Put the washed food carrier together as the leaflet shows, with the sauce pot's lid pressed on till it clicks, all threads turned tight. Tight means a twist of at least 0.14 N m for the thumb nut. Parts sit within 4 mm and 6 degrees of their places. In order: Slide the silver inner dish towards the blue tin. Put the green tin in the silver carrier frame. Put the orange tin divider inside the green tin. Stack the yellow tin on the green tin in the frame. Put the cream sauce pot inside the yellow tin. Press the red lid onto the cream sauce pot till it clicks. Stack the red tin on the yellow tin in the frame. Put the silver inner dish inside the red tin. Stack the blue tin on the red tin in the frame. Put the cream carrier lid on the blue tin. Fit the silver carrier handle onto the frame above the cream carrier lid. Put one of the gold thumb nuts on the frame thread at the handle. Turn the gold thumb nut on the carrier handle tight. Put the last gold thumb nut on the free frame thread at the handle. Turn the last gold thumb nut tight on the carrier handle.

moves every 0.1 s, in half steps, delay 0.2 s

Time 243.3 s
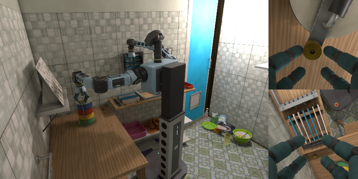C522 R489594642500600499508499400022t519481631i519519631m481519631r481481631e558559669 L386642552500600500573500568029t518522631i519477631m481479630r481521630e440589497

hold
hold
hold
hold
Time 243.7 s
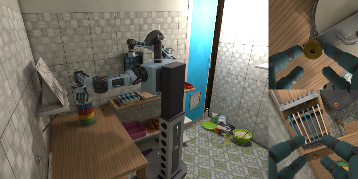C522 R489594642500600499508499400022t519481631i519519631m481519631r481481631e558559669 L387642553500600500535500594030t519523631i519477631m481477631r481523631e440589497

hold
Lt500496500i500505500m500505500r500495500
hold
Lt500496500m500505500r500495500
Lt500496500i500499500m500505500r500495500
L504498500499502502500t500495498i500509497m500508497r500492497
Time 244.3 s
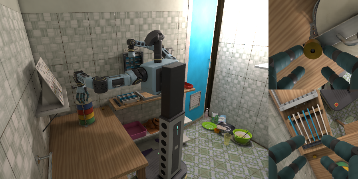C522 R489594642500600499508499400022t519481631i519519631m481519631r481481631e558559669 L387642553500600500534500594025t519520631i519479631m481481631r481519631e440589497

L503498499499510502500t500483493i500527488m500525488r500475488
L500498493500542500500t500474486i500542474m500537475r500464475
L496498488500578500500t500472484i500544470m500534474r500466475
L493496484500606500500t499471484i500544470m500530477r500471478
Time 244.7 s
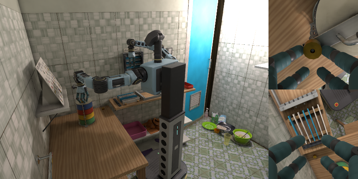C522 R489594642500600499508499400022t519481631i519519631m481519631r481481631e558559669 L387642553500600499537501593020t519517630i519481631m481494627r481506627e440589497

L490496485502616501500t499472485m500529478
L491496488502600501500r500472479
L493496491502576501500
L494496494500556500500
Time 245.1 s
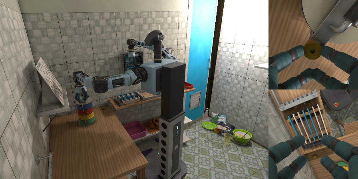C522 R489594642500600499508499400022t519481631i519519631m481519631r481481631e558559669 L386642551500600500575500566019t518517630i519481631m481495626r481505626e440589497

L496496495500548500500
L495496497500544500500t500473486i500543471m500528479r500472480
L497496498500542500500
L497496498500542500500
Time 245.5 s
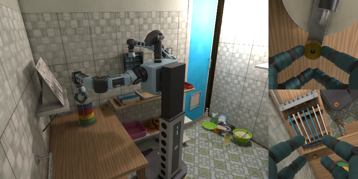C522 R489594642500600499508499400022t519481631i519519631m481519631r481481631e559559669 L384642550500600500595500530019t518517630i519481631m481495626r481505626e440589497

L497496498500542500500
L496496500502544501500i500542472m500528480r500473480
L496496500502544501500
L496496500500544500500
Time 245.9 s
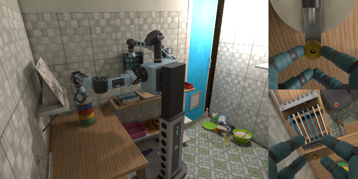C522 R489594642500600499508499400022t519481631i519519631m481519631r481481631e558559669 L383642550500600500600500507019t518517630i519482631m481495626r481505626e439590498

L497496501500542500500t500474487i499541473m500527480r500474481
L497496501500534500500
L500496500500526500500m500527481
L500496500500520500500
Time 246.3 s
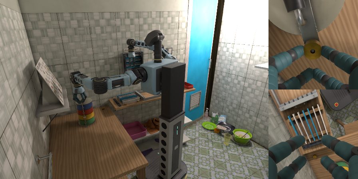C522 R489594642500600500508500400022t519481631i519519631m481519631r481481631e559559669 L382642550500600500599500484019t519517630i519482631m481495627r481505626e439591499

L504498500500500500500i499541474
hold
hold
hold
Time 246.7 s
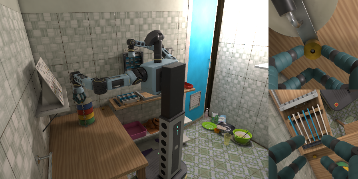C522 R489594642500600499508499400022t519481631i519519631m481519631r481481631e559559670 L381642550500600500597500477019t519517630i519482631m481495627r481505626e439591499

hold
L504496500t499477489i500538477m500524483r500476484
L504492500t500489496i500519493m500512494r500488494
L504480500t500501500i500499500m500499500r500501500
L505464499t500503500i500497500m500497500r500502500
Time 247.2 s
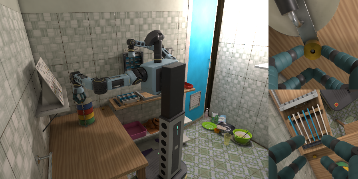C522 R489594642500600499508499400022t519481631i519519631m481519631r481481631e559559669 L381642550500600500598500479019t519517630i519481631m481495627r481505626e439591499

L517444499t500504500i500496500m500496500r500504500
L536436498500502500500t500506501i500494500m500488502r500512502
L570456500500506500500t500504501i500496500m500486503r500514503
L604486502500510500500t500503501i500498500m500487503r500513503
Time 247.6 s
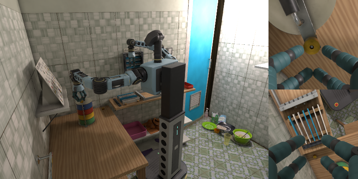C522 R489594642500600499508499400022t519481631i519519631m481519631r481481631e559559670 L382637550500600500598500479026t519521630i519478631m481491627r481508627e439591499

L631516507500510500500m500491502r500509502
L642536516501512498500t499501500
L632552537501512498500r500503501
L612566563500514496500r500502501
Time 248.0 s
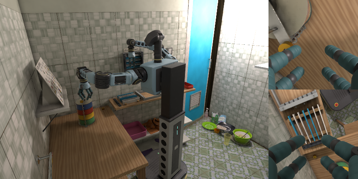C522 R489594642500600499508499400022t519481631i519519631m481519631r481481631e558559669 L400635551498600500596502473033t519524631i519475631m481477631r481523630e447577490

L586578587500514496500m500499500
L562584603502514497500
L548586610501512498500
L541586614503512499500
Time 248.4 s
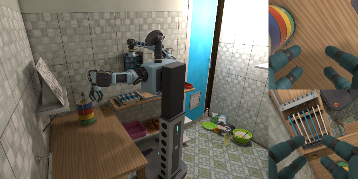C522 R489594642500600499508499400022t519481631i519519631m481519631r481481631e558559669 L415647563500600499594500466033t518525631i519475631m481476631r481525631e444581493

L538584616502512501500
L536584615502512501500e465628598
L535584617502512501500
L532584617502514501500
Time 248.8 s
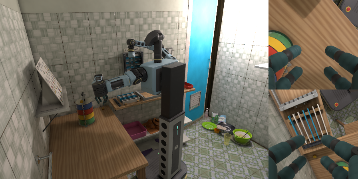C522 R489594642500600500508500400022t519481631i519519631m481519631r481481631e558559669 L421661581501600500592499460033t518525631i519475631m481475631r481525631e436603506

L526584616502514501500
L514582616501516503500
L497578613501516503500
L479572609501514503500
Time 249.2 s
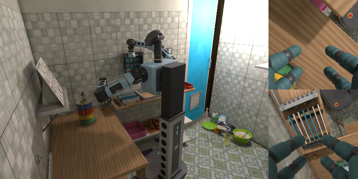C522 R489594642500600500508500400022t519481631i519519631m481519631r481481631e558559669 L425674599501600500588499453033t518525631i519475631m481475631r481525631e434619523

L457562603501514503500
L439554594501512503500
L423544585501512503500
L415536575503510502500
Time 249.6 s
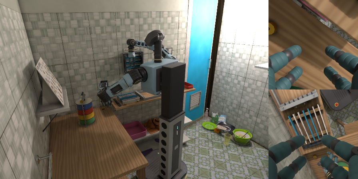C522 R489594642500600500508500400022t519481631i519519631m481519631r481481631e558559669 L420685616501600499585499447033t518525631i519475631m481475631r481525631e437625542

L417526560503508502500
L428516546502508504500
L451508527
hold
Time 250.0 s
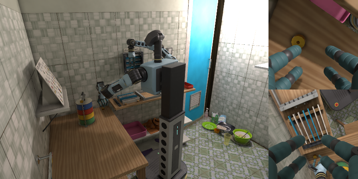C522 R489594642500600500508500400022t519481631i519519631m481519631r481481631e558559669 L409690627502600500582499443033t518525631i519475631m481475631r481525631e439625556

hold
hold
hold
L499498497
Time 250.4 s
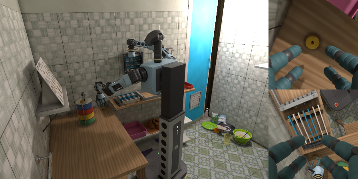C522 R490594642500600499508499400022t519481631i519519631m481519631r481481631e558559669 L404691629500600500581500441033t518525631i519475631m481475631r481525631e440623563

hold
L501510498
L500528496
L500544496
L500548496
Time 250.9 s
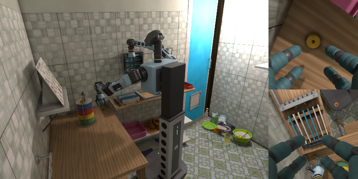C522 R489594642500600499508499400022t519481631i519519631m481519631r481481631e558559669 L404691629500600500581500441033t518525631i519475631m481475631r481525631e440623563

L501542498
L501536498
L504526498500500500500
L504516498
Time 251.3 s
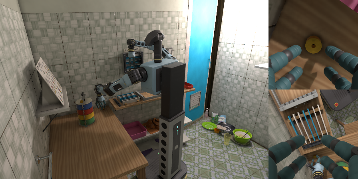C522 R489594642500600499508499400022t519481631i519519631m481519631r481481631e558559669 L403699629500600500581500441033t518525631i519475631m481475631r481525631e443624566

hold
hold
hold
hold
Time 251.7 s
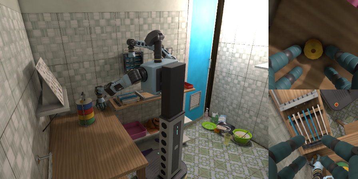C522 R489594642500600499508499400022t519481631i519519631m481519631r481481631e558559669 L403702629500600500581500441033t518525631i519475631m481475631r481525631e444625568

Lt500495500i500505500m500504500r500495500
hold
Lt500495500i500505500m500504500r500495500
Lt500496500i500504500m500504500r500496500
Lt500495498i500508497m500507498r500492497
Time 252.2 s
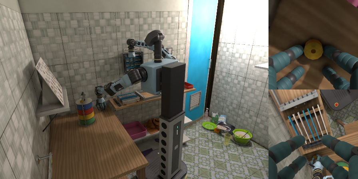C522 R489594642500600499508499400022t519481631i519519631m481519631r481481631e558559669 L403702629500600500581500441025t518520631i519479631m481479631r481521631e444625568

Lt500486494i500523490m500521491r500478490
Lt500480491i500531484m500528486r500471485
Lt500482492i500529486m500521489r500479489
L503490499t500483493i500528487m500513494r500488494
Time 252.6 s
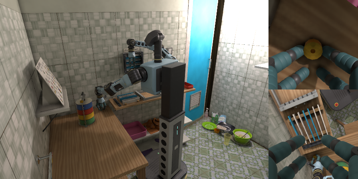C522 R489594642500600499508499400022t519481631i519519631m481519631r481481631e558559669 L403702629500600500581500441020t518518630i519481630m481493626r481505625e444625568

L501478498t500484495i500526489m500510496r500490496
L500458496500502500500t500490497i500518494m500503500r500497500
L496436491500510500500t500492498i500514496m500500501r500500501
L490412485500522500500t500493498i500512496m500498501r500502501e466474463
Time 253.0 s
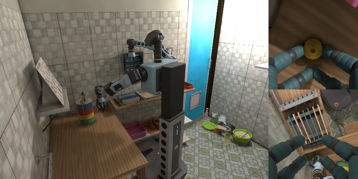C522 R489594642500600499508499400022t519481631i519519631m481519631r481481631e558559669 L403700629500600500581500441020t518518630i519481631m481493627r481505626e443624566

L483392478500534500500i500512496
L477378472500542500500
L474370470501548498500
L473366467501550498500i500513496
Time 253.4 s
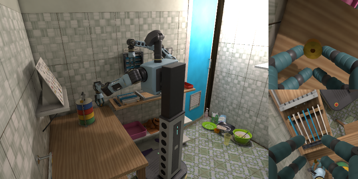C522 R489594642500600499508499400022t519481631i519519631m481519631r481481631e558559669 L401687627500600500573500432021t518518630i519481631m481491628r481507627e439622561

L472364469498550499500m500501500r500499500
L473364467498550499500i500514495m500502499r500498499
L472364469498550499500m500501499r500499499
L474364470498550499500i500513496
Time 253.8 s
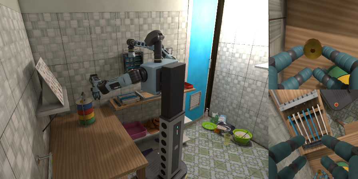C522 R489594642500600499508499400022t519481631i519519631m481519631r481481631e558559669 L395664622500600500550501413021t518518630i519481631m481492628r481507627e433612554

L474364470500550500500m500499500r500501500
L475372468500550500500
L475384468500550500500i500514495m500501500r500499500
L465400461500550500500t500491497i500515494m500502499r500498499
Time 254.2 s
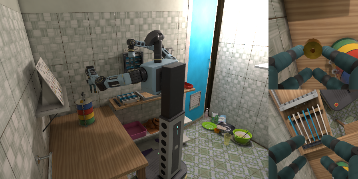C522 R489594642500600499508499400022t519481631i519519631m481519631r481481631e558559669 L390643617500600501524501403021t518518630i519481631m481491627r481507627e430604552

L450416447498548499500i500516494m500503499r500497499
L434438432498548499500r500498499
L422464420499548502500i500515495m500502500
L423494423499542502500
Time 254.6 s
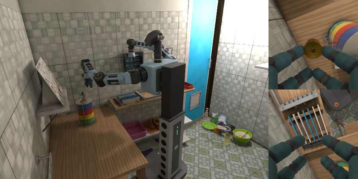C522 R489594642500600499508499400022t519481631i519519631m481519631r481481631e558559669 L383628609501600500497500400021t518518630i519481631m481492627r481506627e429596552

L430522437499532502500
L446540458499522502500t501492498i500514495m500500499r500499500
L464546478i500513496m500499500r500500501
L479538492t500493498r500501501
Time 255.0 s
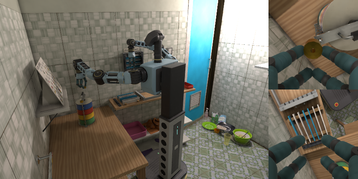C522 R489594642500600500508500400022t519481631i519519631m481519631r481481631e558559669 L371630599501600500477501403021t518518631i519481631m481492627r481506627e428592552

Li500512496
L498510499t500494499i500510497m500498501r500502501
Lt500497499i500507498m500494502r500506502
L505500499i500506498r500507502
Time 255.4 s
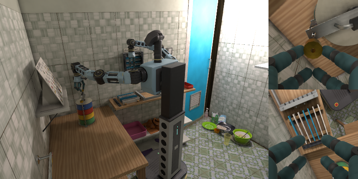C522 R489594642500600499508499400022t519481631i519519631m481519631r481481631e559559669 L367634598501600500475500403021t518519631i519481631m481491628r481507628e429593554

Lt500497499
Li500505499m500497501
Lt500495499i500507498m500501500r500499500
Lt500494498i500509497m500503499r500497499
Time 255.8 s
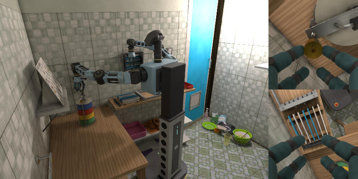C522 R489594642500600499508499400022t519481631i519519631m481519631r481481631e558559669 L367635598500600500475500403022t519519631i519481631m481486629r481513630e429593554

Li500510497r500496499
Lt500494498
hold
Lt500495499
Li500509497m500499500r500501500
Lm500499501
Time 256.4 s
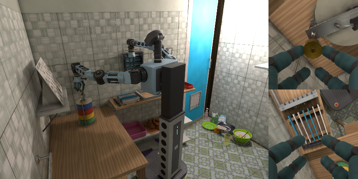C522 R489594642500600499508499400022t519481631i519519631m481519631r481481631e558559669 L367635598500600500475500403022t519519631i519481631m481488628r481510629e429593554

Lt500495499i500508498
Li500507498m500498501r500502501
L507498500t500496499
L508498498i500506498
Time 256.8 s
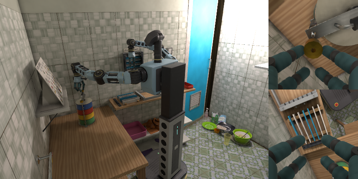C522 R489594642500600499508499400022t519481631i519519631m481519631r481481631e558559669 L367635598500600500475500403022t519519631i519481631m481487629r481511629e429593554

L511500497
L514500497r500501500
L516502496
L518502497
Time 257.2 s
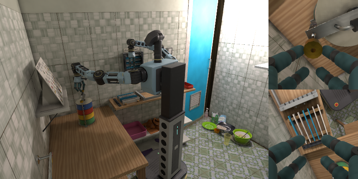C522 R489594642500600499508499400022t519481631i519519631m481519631r481481631e558559669 L368635598500600500475500403022t519519631i519480631m481486629r481512630e429594553

L516504496e499504483
L514506497
L511510497
L508512498
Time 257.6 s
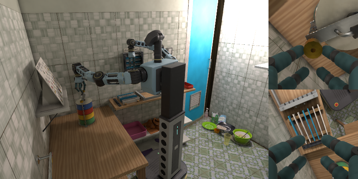C522 R489594642500600499508499400022t519481631i519519631m481519631r481481631e558559669 L370636598500600500475500403022t519519631i519480631m481486629r481513630e428595549

L505512499
L504512500
L504512500
L504512500
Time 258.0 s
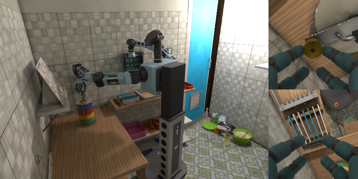C522 R489594642500600499508499400022t519481631i519519631m481519631r481481631e559559670 L370638597500600500475500403022t519519631i519480631m481486629r481513630e428596548

L504512500
L505512499
L505512499
L505510499
